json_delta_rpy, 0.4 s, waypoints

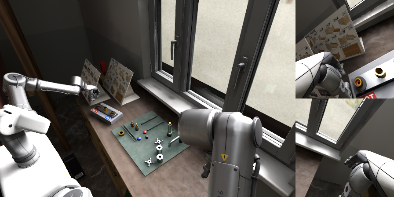R 454 -480 1224, 0 1 -100, 88 -48 0, 104, tips 9 -10 133, 25 112 135, 7 113 135, -11 113 131. L 575 580 905, 0 0 -100, -97 -26 0, 8, tips 17 -33 123, 18 -68 124, 7 -47 80, -11 -44 72. Base. Camera 101 -566 1690, 55 61 -57, 71 -70 -5

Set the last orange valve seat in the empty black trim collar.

{"right": {"position": {"x": 0.2, "y": -0.1, "z": -0.1}, "rotation": {"roll": 0.1, "pitch": 0.0, "yaw": 0.0}}, "left": {"position": {"x": 29.0, "y": -148.0, "z": -4.6}, "rotation": {"roll": -3.3, "pitch": -0.7, "yaw": -2.8}, "thumb": {"thumb_x": -0.3, "thumb_y": 0.0, "thumb_z": 0.0}, "index": {"index_x": -0.4, "index_y": -0.3, "index_z": -0.1}, "middle": {"middle_x": 0.0, "middle_y": -0.1, "middle_z": 0.2}, "ring": {"ring_x": 0.0, "ring_y": 0.1, "ring_z": -0.3}}}
